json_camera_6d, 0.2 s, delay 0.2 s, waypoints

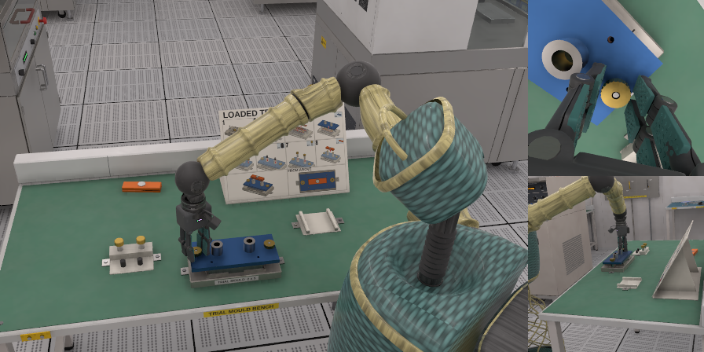R -186 198 1563, -3 83 55, -80 31 -51, 34. Base. Camera 1122, 3 -83 -56
{"arm": {"position": [-0.186, 0.198, 1.563], "rotation": [0.593, 0.461, -0.661, -0.805, 0.308, -0.507], "gripper": 0.034}, "base": [0.000, 0.000, 0.000]}

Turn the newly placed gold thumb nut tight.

{"arm": {"position": [-0.186, 0.197, 1.563], "rotation": [0.591, 0.461, -0.662, -0.806, 0.307, -0.506], "gripper": 0.034}, "base": [0.000, 0.000, 0.001]}
